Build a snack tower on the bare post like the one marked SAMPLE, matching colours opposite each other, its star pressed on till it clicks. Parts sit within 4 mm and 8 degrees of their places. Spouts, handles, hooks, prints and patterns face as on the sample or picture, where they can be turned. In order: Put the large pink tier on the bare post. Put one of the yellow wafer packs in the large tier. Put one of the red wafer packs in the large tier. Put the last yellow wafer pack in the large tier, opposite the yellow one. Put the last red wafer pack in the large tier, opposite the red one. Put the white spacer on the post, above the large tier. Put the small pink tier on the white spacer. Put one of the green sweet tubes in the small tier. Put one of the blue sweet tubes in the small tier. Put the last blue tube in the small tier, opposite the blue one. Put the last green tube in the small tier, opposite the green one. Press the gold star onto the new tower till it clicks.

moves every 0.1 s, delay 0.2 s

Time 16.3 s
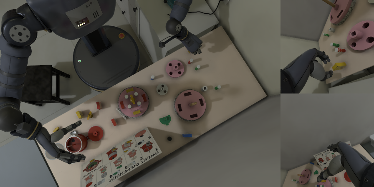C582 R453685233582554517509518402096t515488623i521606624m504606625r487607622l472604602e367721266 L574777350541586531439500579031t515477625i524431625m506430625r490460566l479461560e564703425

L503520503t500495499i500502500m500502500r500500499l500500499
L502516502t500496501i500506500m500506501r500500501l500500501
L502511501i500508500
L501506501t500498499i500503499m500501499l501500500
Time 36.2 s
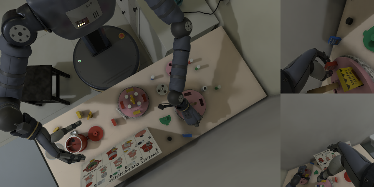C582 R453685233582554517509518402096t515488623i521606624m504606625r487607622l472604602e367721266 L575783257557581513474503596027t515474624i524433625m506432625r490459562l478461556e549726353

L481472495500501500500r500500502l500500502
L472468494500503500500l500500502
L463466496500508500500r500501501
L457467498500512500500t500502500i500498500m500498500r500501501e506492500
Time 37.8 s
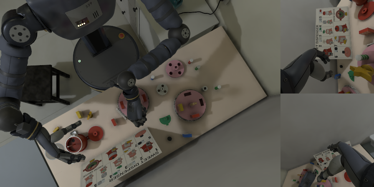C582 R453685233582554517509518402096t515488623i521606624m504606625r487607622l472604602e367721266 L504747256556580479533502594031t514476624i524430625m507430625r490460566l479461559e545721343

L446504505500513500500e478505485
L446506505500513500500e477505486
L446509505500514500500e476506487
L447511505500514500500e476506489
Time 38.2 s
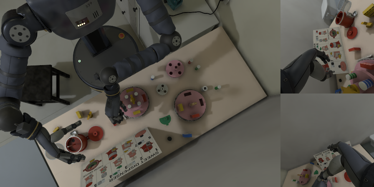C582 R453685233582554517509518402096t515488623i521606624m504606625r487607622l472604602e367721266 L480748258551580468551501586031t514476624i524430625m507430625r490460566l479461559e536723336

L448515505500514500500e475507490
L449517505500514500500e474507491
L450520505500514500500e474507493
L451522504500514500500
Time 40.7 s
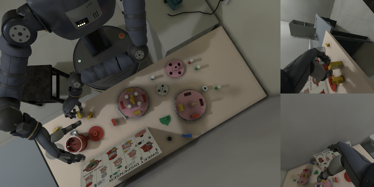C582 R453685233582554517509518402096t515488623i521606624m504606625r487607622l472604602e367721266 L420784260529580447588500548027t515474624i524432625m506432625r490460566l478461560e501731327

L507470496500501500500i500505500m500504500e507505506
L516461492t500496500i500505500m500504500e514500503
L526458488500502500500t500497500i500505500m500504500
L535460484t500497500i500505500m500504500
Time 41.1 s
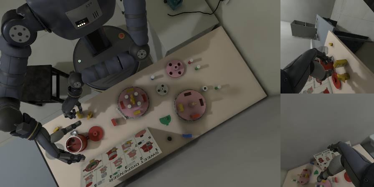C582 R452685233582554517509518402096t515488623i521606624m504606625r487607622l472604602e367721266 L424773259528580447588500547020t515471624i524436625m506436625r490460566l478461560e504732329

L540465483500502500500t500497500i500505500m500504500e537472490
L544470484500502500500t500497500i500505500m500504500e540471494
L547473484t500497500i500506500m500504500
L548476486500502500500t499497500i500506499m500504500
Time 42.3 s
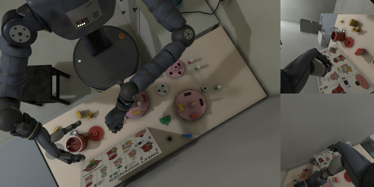C582 R453685233582554517509518402096t515488623i521606624m504606625r487607622l472604602e367721266 L483742243523579444592500539000t515460624i524450625m506449625r490460566l478461560e546707335

L555493501500502500500t501491497i498505499m500505498r500500497l501500497
L555495503t501493497m500504498
L555496505500502500500t500497499i500502499m499502499r500500497l501499497
L555497508m499501499r500500497l500500497
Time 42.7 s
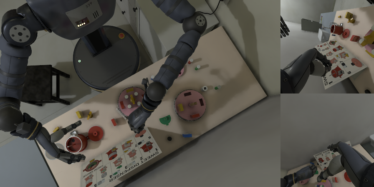C582 R453685233582554517509518402096t515488623i521606624m504606625r487607622l472604602e367721266 L510738244522579443593501536000t515459624i523450626m507450625r490460564l479461557e559701348

L555499510501502499500i500501499l500499498
L554501512501502499500r500499498
L554503514500502500500
L553505516500502500500e509500522
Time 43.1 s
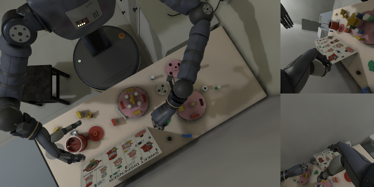C582 R453685233582554517509518402096t515488623i521606624m504606625r487607622l472604602e367721266 L534738248520580443594500534000t515459624i524450625m506450625r490460561l479460555e565701358

L552507518500502500500
L551508520500502500500
L550511523500502499500
L548514524500502499500
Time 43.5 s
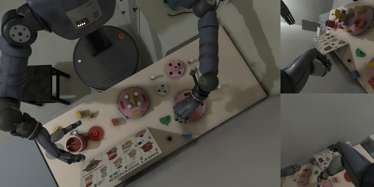C582 R453685233582554517509518402096t515488623i521606624m504606625r487607622l472604602e367721266 L554740254518580442595501531000t515459624i524450625m506450625r490459560l479460555e567701364

L546518526500502500500
L543523527500502500500e502504513
L539527528501502500500
L532534527501502499500
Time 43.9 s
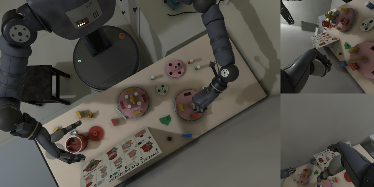C582 R453685233582554517509518402096t515488623i521606624m504606625r487607622l472604602e367721266 L574747265517579441596501528000t515459624i524450625m506450625r490459560l479460555e568705372

L524540524500502499500
L513539517
L503535510
L498528504
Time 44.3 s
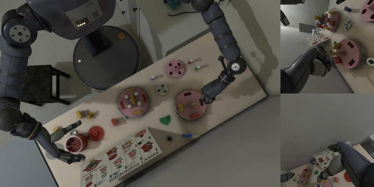C582 R453685233582554517509518402096t515488623i521606624m504606625r487607622l472604602e367721266 L587764277515579441597500525000t515459624i524450625m506450625r490459560l479460555e567710376

L496520501
L497510500
hold
hold
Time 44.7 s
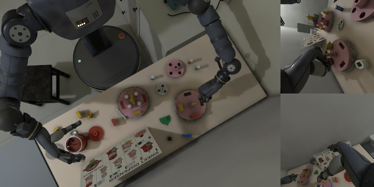C582 R453685233582554517509518402096t515488623i521606624m504606625r487607622l472604602e367721266 L586773278515579441597500525000t515459624i524450625m506450625r490459560l479460555e565715375

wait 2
R500503500
R500507500e500507500 L500499500e503501501
R500511501e501512499 Le505504503
R500515500e501515498 Le505508504
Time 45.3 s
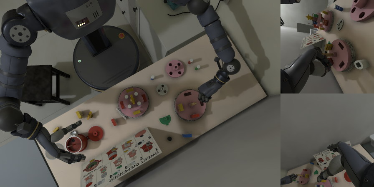C582 R453686233582554517509518402096t515488623i521606624m504606625r487607622l472604602e366722267 L586773278516579441597500525000t515459624i524450625m506450625r490459560l479460555e566715375

R500516500e500517499 Le504510504
R500516500e500517499 Le504510504
R500515500e500515499 Le503509503
R500513500e500513499 L500500500e503508502
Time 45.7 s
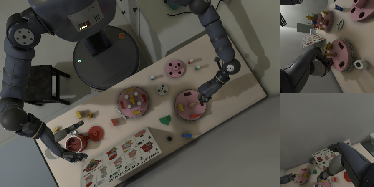C582 R453693233582554517509518402096t515488623i521606624m504606625r487607622l472604602e367729266 L586773278516579441597500525000t515459624i524450625m506450625r490459560l479460555e568719377

R500508500e500509500 Le502506501
R500504500
hold
hold
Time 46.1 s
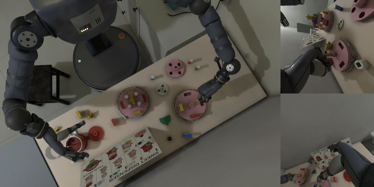C582 R453697233582554517509518402096t515488623i521606624m504606625r487607622l472604602e367733266 L586773278516579441597500525000t515459624i524450625m506450625r490459560l479460555e568721378

hold
hold
hold
Le504492499
Le506486499
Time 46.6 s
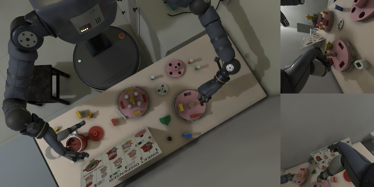C582 R453697233582554517509518402096t515488623i521606624m504606625r487607622l472604602e367733266 L586773278516579441597500525000t515459624i524450625m506450625r490459560l479460555e568721378

Le505486499
Le504487499
Le504487498
L498499501e504487500
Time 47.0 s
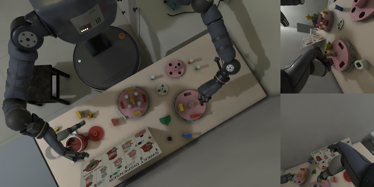C582 R453697233582554517509518402096t515488623i521606624m504606625r487607622l472604602e367733266 L586773278516579441597500525000t515459624i524450625m506450625r490459560l479460555e570715378

L490493508t500502500i500497501m500496501r500500501l500500501e505488514
L480487516t500511501i501488501m501487501r500500502l500501502e506489528
L469486523t500516501i501484501m500484501l501502503e506488535
L461488525t500514500i500483500m500485500r500500502l501501503e504488536
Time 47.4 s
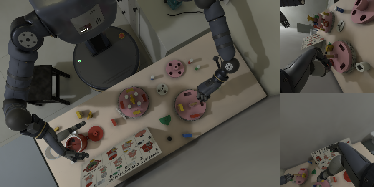C582 R453698233582554517509518402096t515488623i521606624m504606625r487607622l472604602e367733266 L582771281516579441597500526001t515462624i524446626m506445625r490459561l479460556e572710384

L455491524r500500502l500500502e502489533
L451493522r500500502e500491529
L449494520i500499500r500500502l500500501e499492523
L449495518m500499500l500500501e499492517
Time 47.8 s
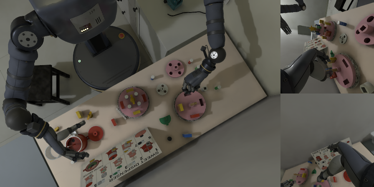C582 R453697233582554517509518402096t515488623i521606624m504606625r487607622l472604602e367733266 L563766292516579441597499526030t515476624i524430626m506431625r490459564l479461559e573705399

L448496516r500500502e500491513
L448497514
L447497511
L447498509
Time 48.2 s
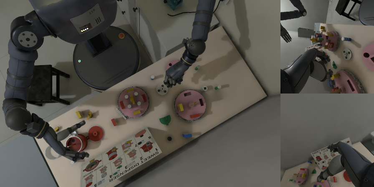C582 R453697233582554517509518402096t515488623i521606624m504606625r487607622l472604602e367733266 L541765299516579441597499526031t515476624i524430626m506430625r490459566l479461559e573701404

L446498507
L445499505
L446500502
L446501499
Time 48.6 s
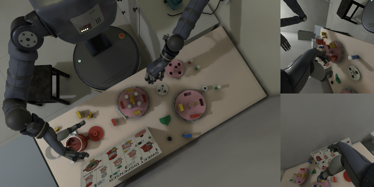C582 R453697233582554517509518402096t515488623i521606624m504606625r487607622l472604602e367733266 L517764302516579441597499525031t515476624i524430626m506430625r490459566l479461559e574702399

L446501496
L446501495500498500500
L447501492500496500500
L447501489500496501500
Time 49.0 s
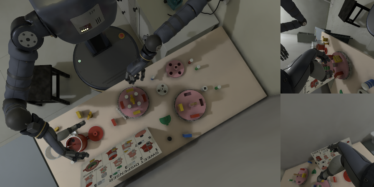C582 R453697233582554517509518402096t515488623i521606624m504606625r487607622l472604602e367733266 L493764301516580442597499526031t515476624i524430626m506430625r490459566l479461559e571716383

L447501487500496501500
L448502485500495500500
L449503483499495500500
L449504481499496500500
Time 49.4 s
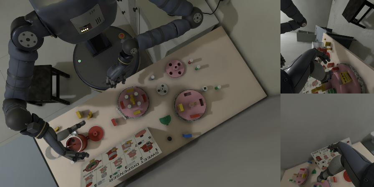C582 R453697233582554517509518402096t515488623i521606624m504606625r487607622l472604602e367733266 L471765295520580443594500533031t515476624i524430626m506430625r490459566l479461559e557733360

L450504479500496500500e451518458
L451505477500496500500e450513462
L452506474499496500500e450511468
L453507473500496500500
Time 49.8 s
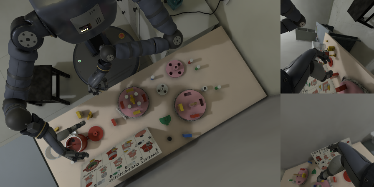C582 R453697233582554517509518402096t515488623i521606624m504606625r487607622l472604602e367733266 L452766287523580444592500538031t515476624i524430626m506430625r490459566l479461559e541740346

L456507471500496500500
L458509469499497501500
L463511469499497501500
L470512471500497500500
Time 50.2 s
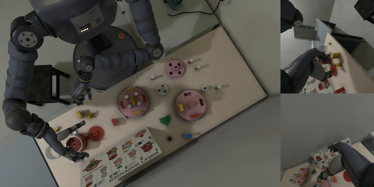C582 R453697233582554517509518402096t515488623i521606624m504606625r487607622l472604602e367733266 L432770275527580446590500544031t515476624i524430626m506430625r490459566l479461559e519744333

L480512477
L489513484
L496509492
hold
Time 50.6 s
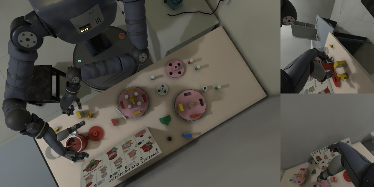C582 R452697233582554517509518402096t515488623i521606624m504606625r487607622l472604602e367733266 L420775264529580447588499548031t515476624i524430626m506430625r490459566l479461559e503744328

hold
hold
L501509497i500502500
L502519494499500500500t500496499i499504499m500502499r500500499
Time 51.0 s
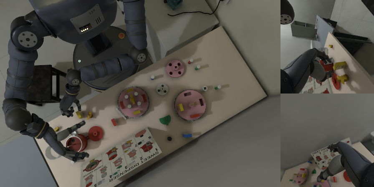C582 R453697233582554517509518402096t515488623i521606624m504606625r487607622l472604602e367733266 L419776262529580447588500547031t515476624i524430626m506430625r490459566l479461559e501744328

L503522494t500498501i500502500m500502500e501504503
L503521495t500497500i500503500m500502500
L502517496t500499500i500503500m500502500
L502512498t500491500i500506500m500510500
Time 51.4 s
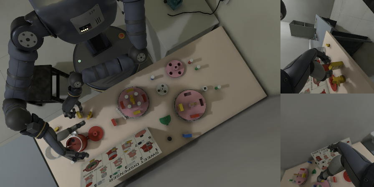C582 R453697233582554517509518402096t515488623i521606624m504606625r487607622l472604602e367733266 L420784260529579446588500547027t515474624i524433626m506431625r490459566l479461559e501746329

L501506499t500490500i500506500m500511500
Lt500494500i500506500m500505500
Lt500501500i500502500
Lt501496499i499502499m500502499
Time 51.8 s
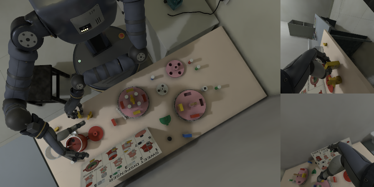C582 R453697233582554517509518402096t515488623i521606624m504606625r487607622l472604602e367733266 L421788259529579446588500547013t515467625i524439626m506440626r490459566l479461559e501747330

Lt501491497i499504498m500504498r500500497l501500498
L500498500t501488496m500505498
L500488500i499505499r500500497l501499497
L500478500i499506498m500506498r499500497
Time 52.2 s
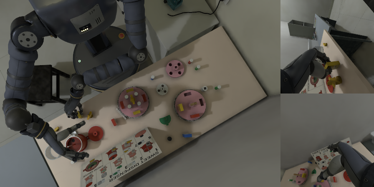C582 R453697233582554517509518402096t515488623i521606624m504606625r487607622l472604602e367733266 L421788259529579446588500547012t515467624i524440625m506440625r490459564l479461558e501747330

L500476500l500500498
L500480500r500500497l500500498
L500488500l500500498
Lt501489497m499505498r500499497l500499498
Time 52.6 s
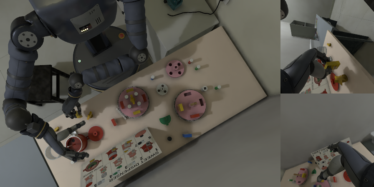C582 R453697233582554517509518402096t515488623i521606624m504606625r487607622l472604602e367733266 L421779259529579446588500547011t515466624i523440625m507441625r490460560l479461555e502744328

hold
Lr500499498l500499498
L502498501
L508489506
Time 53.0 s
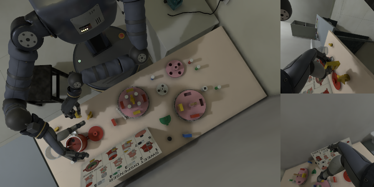C582 R453697233582554517509518402096t515488623i521606624m504606625r487607622l472604602e367733266 L421778259529579446588500547011t515466624i523440625m506440625r490459558l478459553e502744327

L516478513500501500500r499499499l500499499
L526472521500503500500e533492502
L534471526500504500500e542491506
L539473527500504500500e545491510
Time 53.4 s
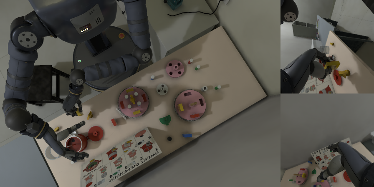C582 R453697233583554517509518402096t515488623i521606624m504606625r487607622l472604602e367733266 L427770265527579445589500545011t515466624i523440625m506440625r490458556l478458551e510742328

L542475527500504500500e546490514
L544477526500504500500e547489518
L544479524500504500500e548487522
L546480523500504500500e548484526
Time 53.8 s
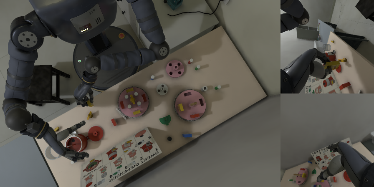C582 R453697233582554517509518402096t515488623i521606624m504606625r487607622l472604602e367733266 L442760275524579443592501540011t515466624i523440625m506440625r490458556l478458551e525739332

L547481522500504500500e548482531
L548482521500504500500e548479536
L549484519500504500500e546475542
L551486518500504500500
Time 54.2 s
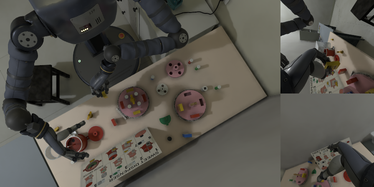C582 R453697233583554517509518402096t515488623i521606624m504606625r487607622l472604602e367733266 L465751286519579441594502534011t515466624i523440625m506440625r490458556l478458551e551730348

L552486516500504500500
L552487514500505500500
L552489512500505500500
L553491510500504500500
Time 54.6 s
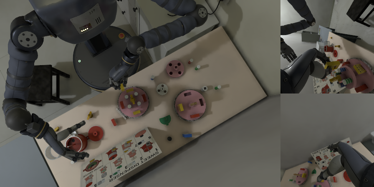C582 R453697233582554517509518402096t515488623i521606624m504606625r487607622l472604602e367733266 L487745293515578440596502527011t515466624i523440625m506440625r490458556l478458551e568717371

L553492509500503500500
L554494507
L554495505
L554497502
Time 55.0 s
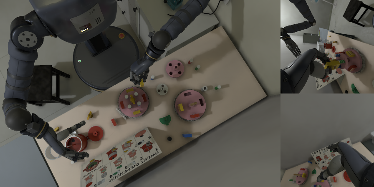C582 R453697233582554517509518402096t515488623i521606624m504606625r487607622l472604602e367733266 L510741297513578439597502523011t515466624i523440625m506440625r490458556l478458551e574706394

L554499500
L554502498
L554504497t500490497i500505499m500506497r500499499
L553506494
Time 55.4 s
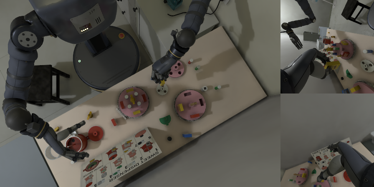C582 R453697233582554517509518402096t515488623i521606624m504606625r487607622l472604602e367733266 L534741297512578439597502523011t515466624i523440625m506440625r490458556l478458551e573703405

L552508491
L551511489
L550514487e502505483
L548518484
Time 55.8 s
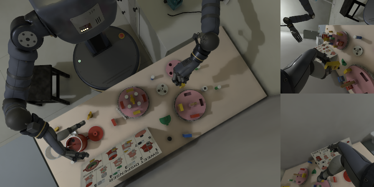C582 R453697233582554517509518402096t515488623i521606624m504606625r487607622l472604602e367733266 L554743295512578439597503522011t515466624i524440626m507441625r490457556l478458551e573704405

L547521482
L543527481
L538531480
L531537479
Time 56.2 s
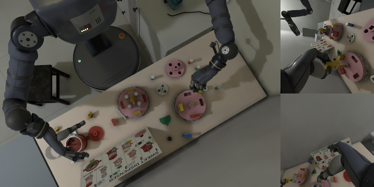C582 R453697233582554517509518402096t515488623i521606624m504606625r487607622l472604602e367733266 L577754286512578439597503522011t515466624i524440626m507441625r490457556l478458551e573710393

L523541480
L513539484
L504533489e492512479
R499499501 L498526494e495508488
